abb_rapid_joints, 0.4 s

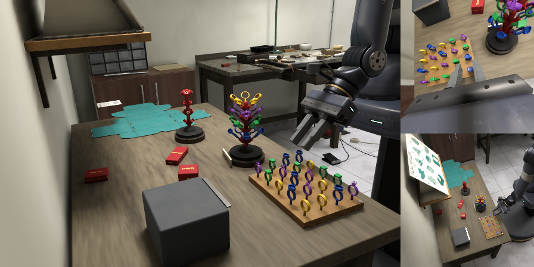R joints -25 41 128 -142 35 -10, 444 94 877, 70 -6 -72, -10 -100 -1, 27. Torso joints 521. Base. Camera 918 552 1151, -41 -84 -36, -89 46 -6
MoveAbsJ [-25.1,40.7,127.8,-141.8,34.7,-9.6], vmax, fine, tool0;
g_MoveTo 27.1;
Set_torso [521.4];
Set_base [0.0,0.0,0.0];

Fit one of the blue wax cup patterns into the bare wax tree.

MoveAbsJ [-24.9,42.2,127.8,-143.4,36.2,-8.0], vmax, fine, tool0;
